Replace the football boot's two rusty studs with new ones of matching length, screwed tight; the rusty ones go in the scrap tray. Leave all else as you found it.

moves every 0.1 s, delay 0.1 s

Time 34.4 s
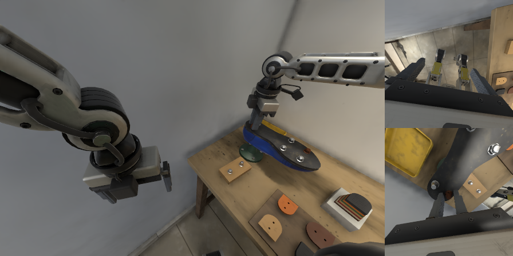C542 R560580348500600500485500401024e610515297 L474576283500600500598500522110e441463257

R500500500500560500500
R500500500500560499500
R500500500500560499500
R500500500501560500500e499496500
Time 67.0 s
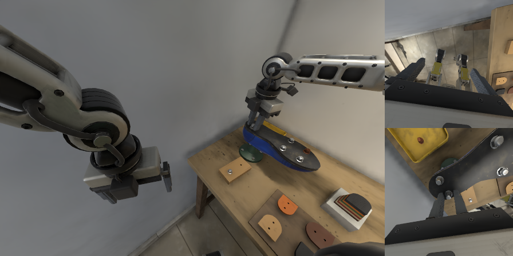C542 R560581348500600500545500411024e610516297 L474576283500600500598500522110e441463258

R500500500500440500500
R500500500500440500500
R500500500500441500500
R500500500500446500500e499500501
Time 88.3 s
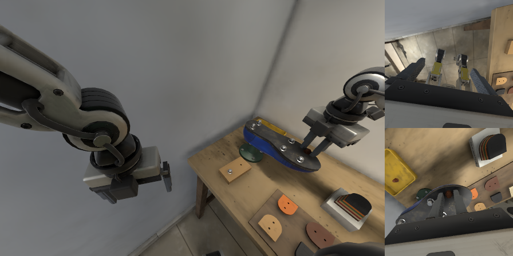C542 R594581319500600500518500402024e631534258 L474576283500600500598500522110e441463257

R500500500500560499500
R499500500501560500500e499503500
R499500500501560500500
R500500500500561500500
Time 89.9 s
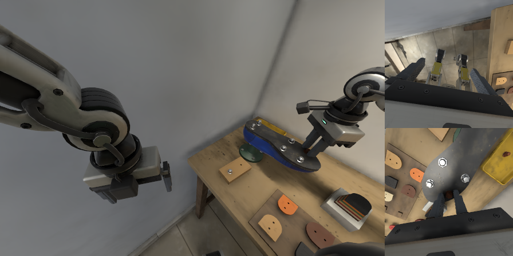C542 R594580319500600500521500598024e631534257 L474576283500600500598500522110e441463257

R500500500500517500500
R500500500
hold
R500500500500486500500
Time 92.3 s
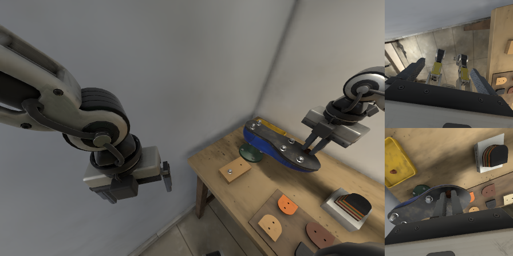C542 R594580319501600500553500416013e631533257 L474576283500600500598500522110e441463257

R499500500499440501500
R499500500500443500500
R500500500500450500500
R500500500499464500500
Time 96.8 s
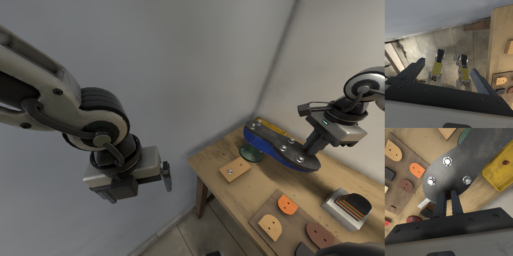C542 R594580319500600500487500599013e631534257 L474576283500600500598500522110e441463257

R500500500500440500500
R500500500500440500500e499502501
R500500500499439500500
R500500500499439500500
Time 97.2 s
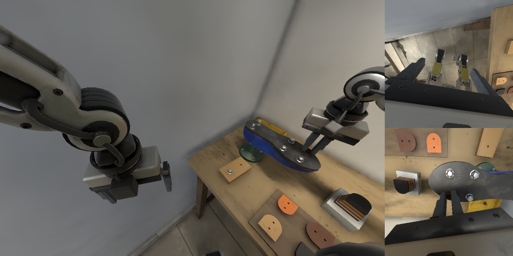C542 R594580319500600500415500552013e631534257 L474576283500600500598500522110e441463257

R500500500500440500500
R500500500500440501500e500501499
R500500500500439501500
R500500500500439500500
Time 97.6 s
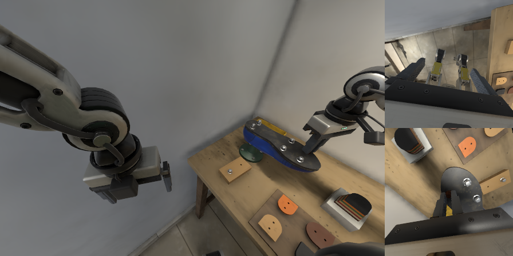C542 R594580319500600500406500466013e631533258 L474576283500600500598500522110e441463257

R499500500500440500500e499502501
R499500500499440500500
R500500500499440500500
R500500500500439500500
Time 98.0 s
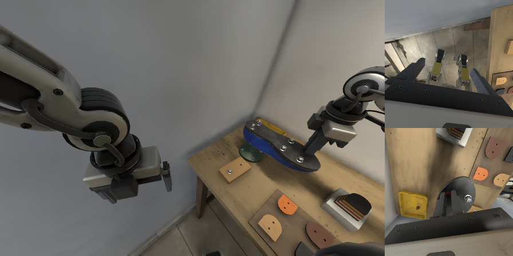C542 R594580319500600500467500405013e630534258 L474576283500600500598500522110e441463257

R500500500500439501500
R500500500499440500500e500501500
R500500500499440500500
R500500500499439500500
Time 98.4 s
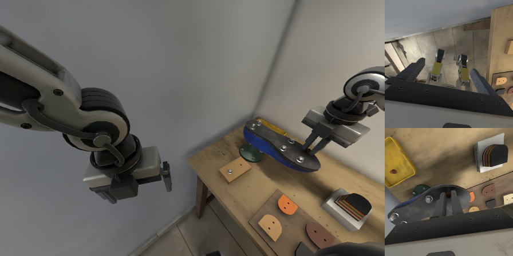C542 R594580319500600500553500415013e631533257 L474576283500600500598500522110e441463257

R500500500500439500500
R500500500500444500500e500501499
R500500500500450500500
R500500500499464500500
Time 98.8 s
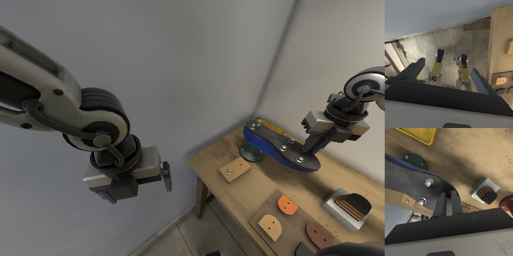C542 R594580319500600500599500484013e631533257 L474576283500600500598500522110e441463257

R500500500500483500500
R500500500500496500500
hold
hold
R500500500500500500511
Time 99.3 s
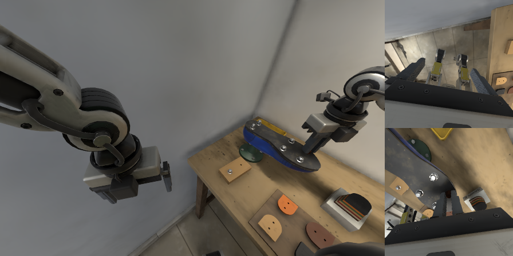C542 R594580319500600500600500508013e631533257 L474576283500600500598500522110e441463257

hold
hold
hold
R500500500500514500500
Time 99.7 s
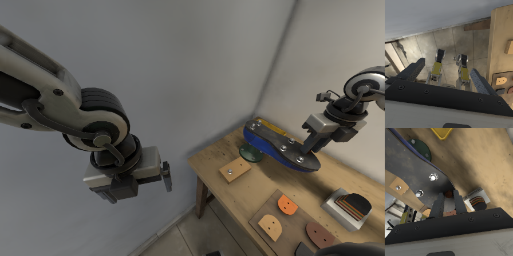C542 R594580319500600500600500508024e631533257 L474576283500600500598500522110e441463257

R500500500500537500500e499503501
R500500500500554500500
R500500500500560500500
R500500500500560500500
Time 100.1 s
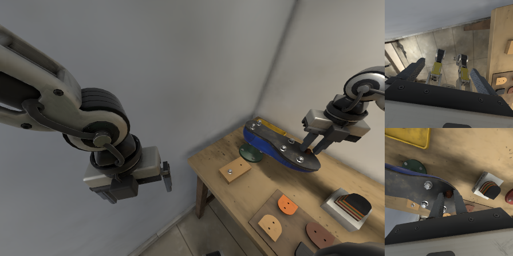C542 R594580319500600500588500452024e631534257 L474576283500600500598500522110e441463257

R500499500500560500500e500500500
R500500500500560500500
R500500500500561499500
R499500500500561499500e500501500
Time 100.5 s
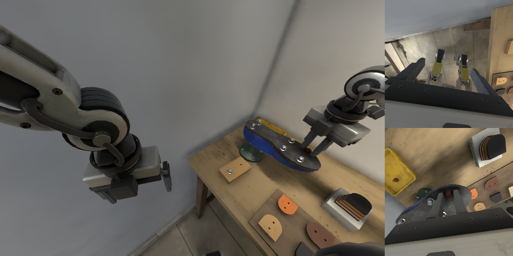C542 R595580319500600500518500402024e631533258 L474576283500600500598500522110e441463257

R499500500500560500500
R500500500501560500500
R500500500500560500500
R500500500500560500500e500502499
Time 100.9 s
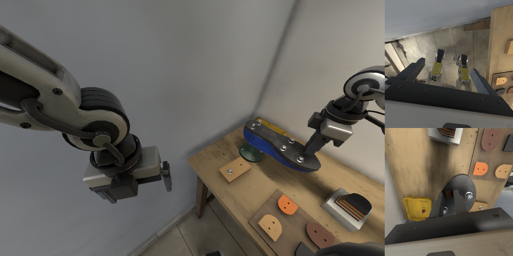C542 R594580319500600500435500424024e631533258 L474576283500600500598500522110e441463257

R500500500500561500500
R500500500500561499500
R500500500500560499500e500503499
R500500500501560500500
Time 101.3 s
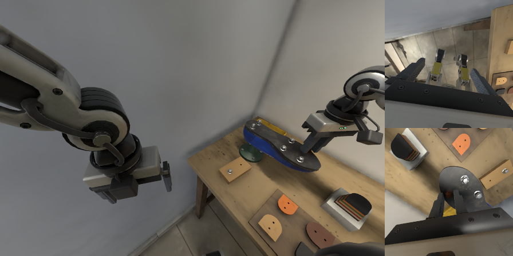C542 R594580319500600499400500504024e631533258 L474576283500600500598500522110e441463257

R500500500501560500500
R500501500500560500500
R500500500500561500500
R500500500500561500500e500500500
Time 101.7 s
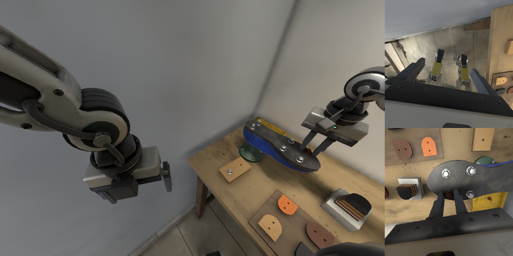C542 R594580319500600500440500580024e631534257 L474576283500600500598500522110e441463257

R500500500500560500500
R500500500500556500500
R500500500500550500500e499502501
R500500500500536500476
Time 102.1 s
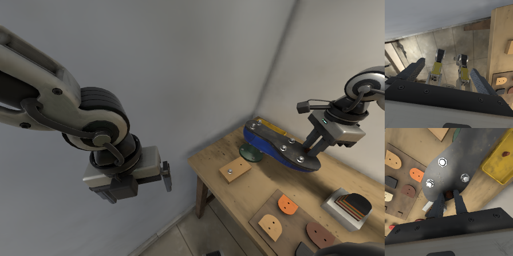C542 R594580319500600501521499598024e631533257 L474576283500600500598500522110e441463257

R500500500500517500500
R500500500
hold
R500500500500486500500
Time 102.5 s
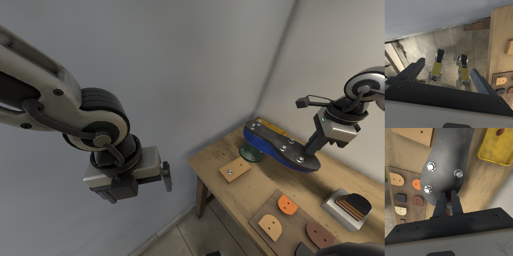C542 R594580319500600501543500590013e631534257 L474576283500600500598500522110e441463257

R500500500499463500500
R500500500499446500500
R500500500500441500500e500502499
R500500500500440500500
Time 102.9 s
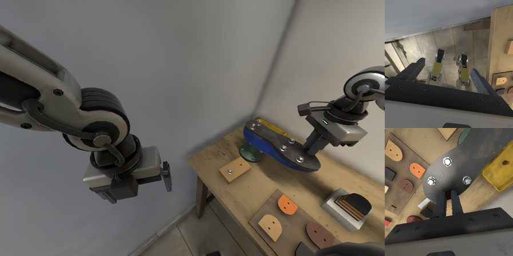C542 R594580319500600500487500599013e631533258 L474576283500600500598500522110e441463257

R500500500500439500500
R500500500500439500500
R500500500500440500500e499502501
R500500500499440500500
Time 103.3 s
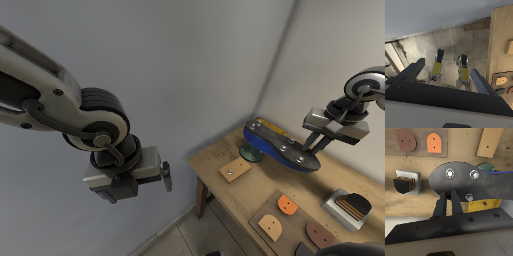C542 R594580319500600500415500552013e631533257 L474576283500600500598500522110e441463257

R500500500499440500500
R500500500500439500500
R500500500500439501500
R499500500500440501500e500501499
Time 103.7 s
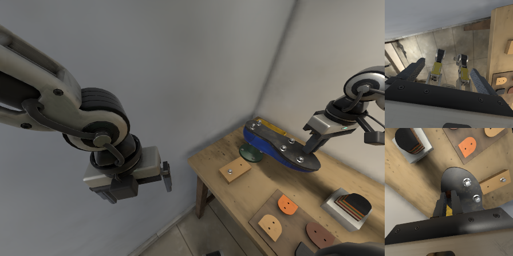C542 R594580319500600500406500466013e631533258 L474576283500600500598500522110e441463257

R499500500500440500500
R500500500500439500500
R500500500499439500500e500501500
R500500500499440500500
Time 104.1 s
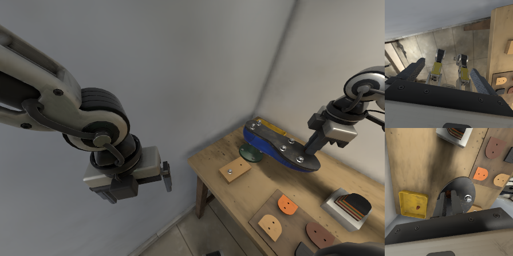C542 R594580319500600500468500405013e631533257 L474576283500600500598500522110e441463257

R500500500499440500500
R500500500499440500500e500501500
R500500500499439500500
R500500500499439500500
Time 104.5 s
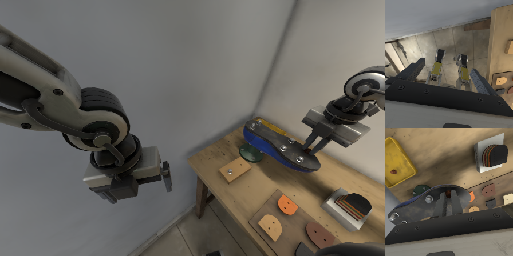C542 R594580319500600500553500415013e631533258 L474576283500600500598500522110e441463257

R500500500499440500500
R500500500499444500500
R500500500500450500500e500502499
R500500500500464500500
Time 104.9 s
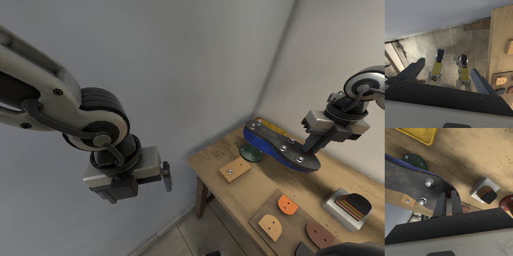C542 R594580319500600500599500484013e631533258 L474576283500600500598500522110e441463257

R500500500500483500500
hold
hold
R500500500500500500511
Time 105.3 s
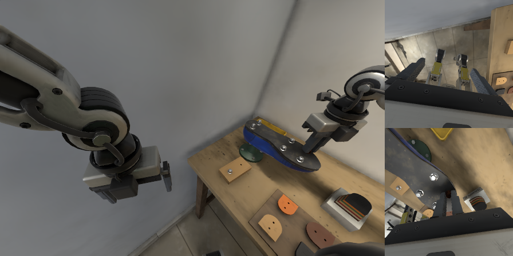C542 R594580319500600500600500508013e631533258 L474576283500600500598500522110e441463257

hold
hold
hold
R500500500500504500500
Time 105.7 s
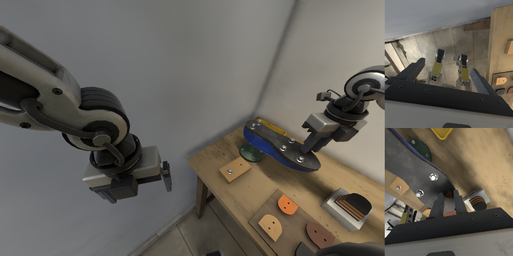C542 R594580319500600500600500508024e631533257 L474576283500600500598500522110e441463257

R500500500500525500500
R500500500500547500500
R500500500500558500500e500502499
R500500500500560500500
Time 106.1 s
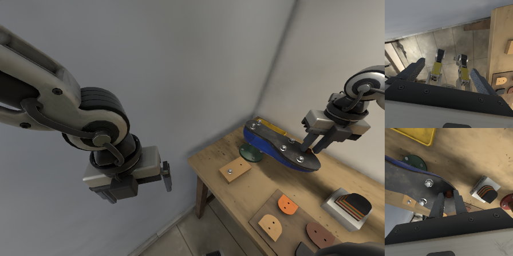C542 R594580319500600500593500462024e631533258 L474576283500600500598500522110e441463257

R500500500500561500500
R500500500500560500500
R500500500500560500500e500503499
R500500500500561500500
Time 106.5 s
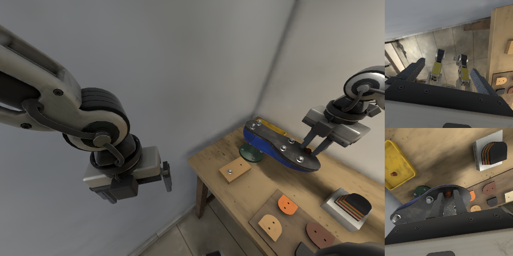C542 R594580319500600500529500404024e631533258 L474576283500600500598500522110e441463257

R500500500500561500500
R499500499500560499500
R499500500500560499500
R500500500501560500500e499502500
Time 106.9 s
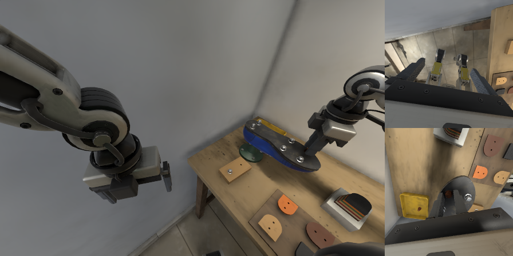C542 R594580319500600499443500418024e631533258 L474576283500600500598500522110e441463257

R501500500501560500500
R500500500500561500500
R500500500500561500500e499502501
R500500500500560500500
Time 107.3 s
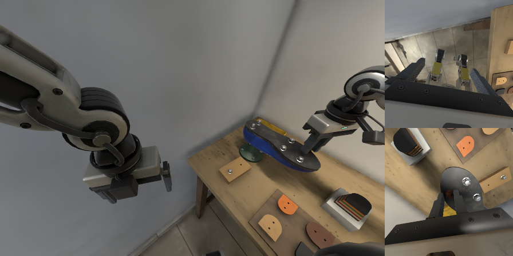C542 R594580319500600500400500493024e631533258 L474576283500600500598500522110e441463257

R500500500500560500500
R500500500500560500500
R500500500500560499500e500501500
R500500500500561499500
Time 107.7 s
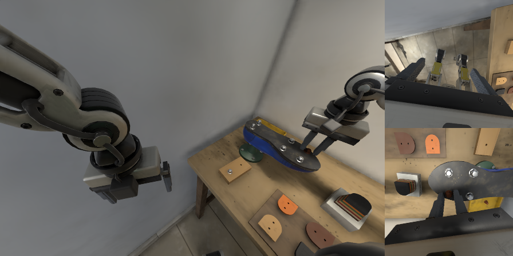C542 R594580319500600500431500573024e631533257 L474576283500600500598500522110e441463257

R500500500500561500500
R500500500500559500500
R500500500500553500500e500502499
R500500500500544500476
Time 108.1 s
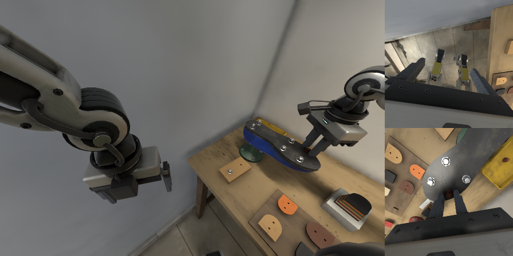C542 R594580319500600500512500599024e631533257 L474576283500600500598500522110e441463257

R500500500500526500500
R500500500500509500500
hold
R500500500500496500500
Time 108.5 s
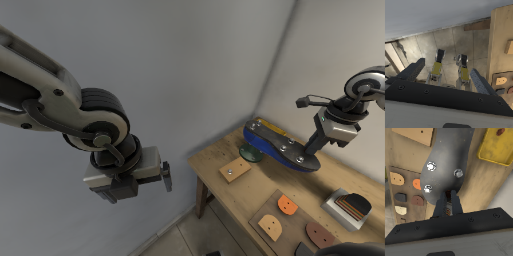C542 R594580319500600500543500590013e631534257 L474576283500600500598500522110e441463257

R500500500500475500500
R500500500500453500500
R500500500500442500500e499503501
R499500500500440500500
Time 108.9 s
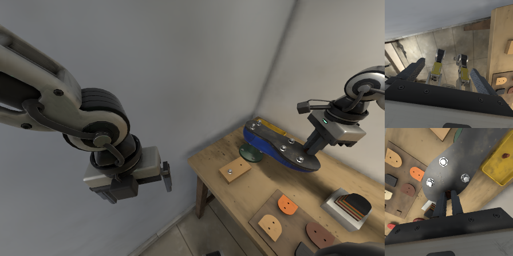C542 R594580319500600500498500600013e631533257 L474576283500600500598500522110e441463257

R500500500500440500500
R500500500500439500500
R500500500500439500500
R500500500499440500500e500502500
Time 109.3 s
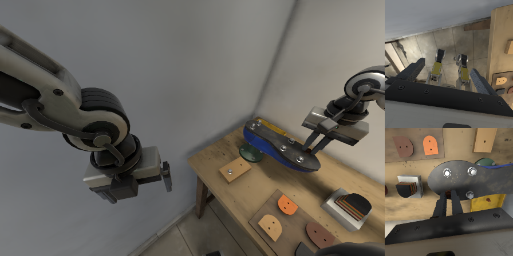C542 R594580319500600500421500561013e631534257 L474576283500600500598500522110e441463257

R500500500499440500500
R500500500500440500500
R500500500500439501500
R500500500500439501500
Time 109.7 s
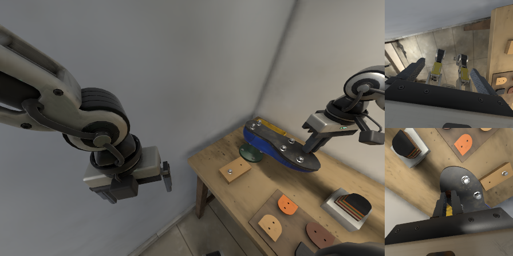C542 R594580319500600500403500477013e631534258 L474576283500600500598500522110e441463257

R500500500500440500500e500502499
R500500499500440500500
R500500500499440500500
R500500500499439500500
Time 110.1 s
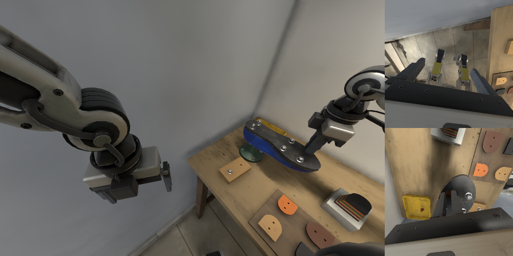C542 R594580319500600500457500410013e631534257 L474576283500600500598500522110e441463257

R500500500500439500500e500502499
R500500500500440500500
R500500500499440500500
R500500500499440500500
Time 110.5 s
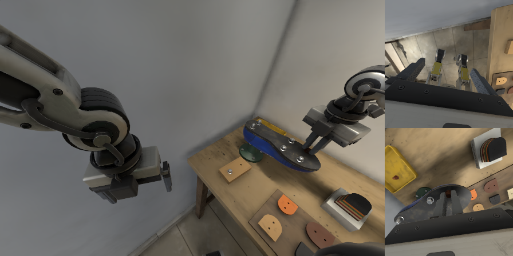C542 R594580319500600500543500410013e631534258 L474576283500600500598500522110e441463257

R500500500500444500500e500501499
R500500500500451500500
R500498500500470500500
R500495500499489500500
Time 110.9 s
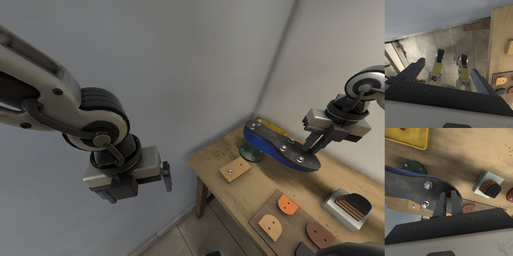C542 R594580319500600500594500465013e631533257 L474576283500600500598500522110e441463257

R500488500
R500483500500500500500
R500488500
hold
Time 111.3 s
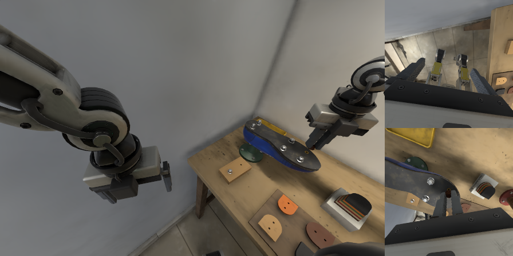C542 R594574319500600500595500469013e631533258 L474576283500600500598500522110e441463257

R500500500
hold
R500499501500501500500
R500496509500507500500
R501495520500515500500
R501501535500525500500
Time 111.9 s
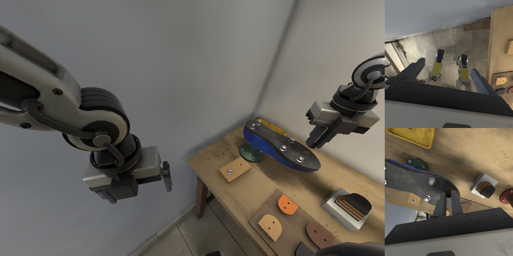C542 R594573321500600500594500465013e630531260 L474576283500600500598500522110e441463257

R501509547500532500500
R502516555501534500500e484473541
R502520558501535499500e479476545
R503523558502535499500e474487548
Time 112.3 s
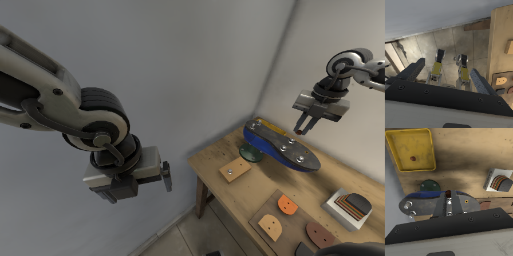C542 R595577339500600499571499429013e626522275 L474576283500600500598500522110e441463257

R501529555501535500500
R501534547501535500500
R501537538501534500500
R501533523501528499500
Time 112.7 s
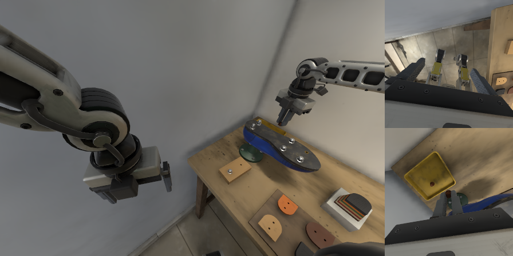C542 R595588362500600499526499403013e613519294 L474576283500600500598500522110e441463257

R501525511501520499500
R501514503501511500500
R501505501501504500500
hold
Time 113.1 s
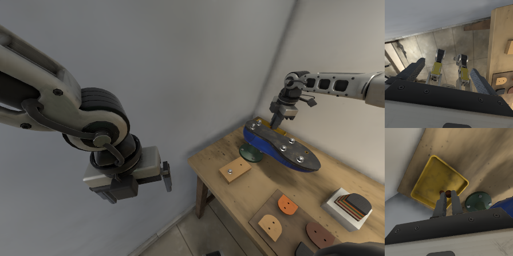C542 R595599368500600499495499400013e607523301 L474576283500600500598500522110e441463257

hold
R500506499
R500513499
R500519500
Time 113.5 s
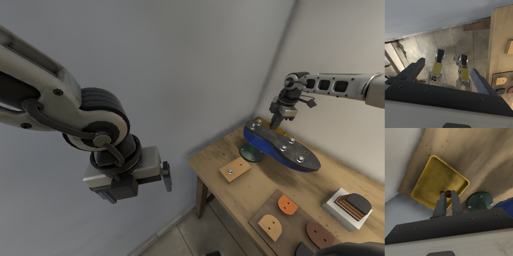C542 R595600368500600500494500400013e607524301 L474576283500600500598500522110e441463257

R500522501
R500522500
R500520500
R500516500
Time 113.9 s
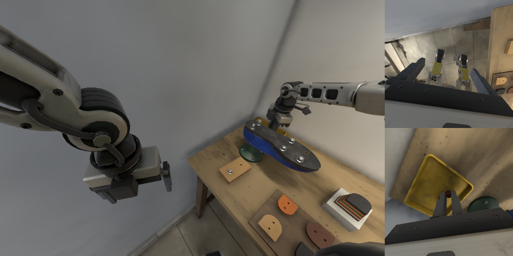C542 R595609368500600500494500400013e606527302 L474576283500600500598500522110e441463257

R500511500500500500514
R499506500
R500502500
R500500500
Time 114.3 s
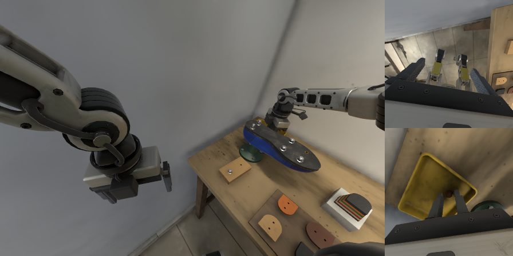C542 R595614368500600500494500400027e604530303 L474576283500600500598500522110e441463257

hold
hold
R500488500
R500475500500500500509
R499459499500499500500e508478491
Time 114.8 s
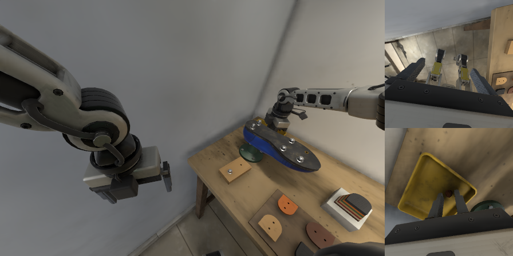C542 R595613368500600500494500400027e605529303 L474576283500600500598500522110e441463257

R497448497
R492441493500499500500
R487440489
R479443483499499500500
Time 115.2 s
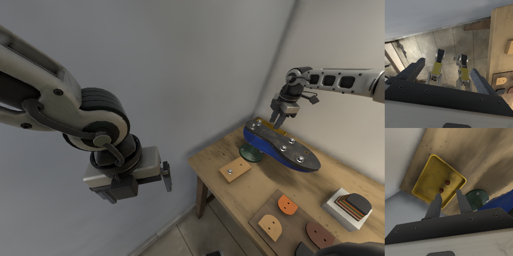C542 R594592367500600500496500400036e609520298 L474576283500600500598500522110e441463257

R472449476499499500500
R464459470500498500500
R458470465e506488489
R454482461499499500500e503491493
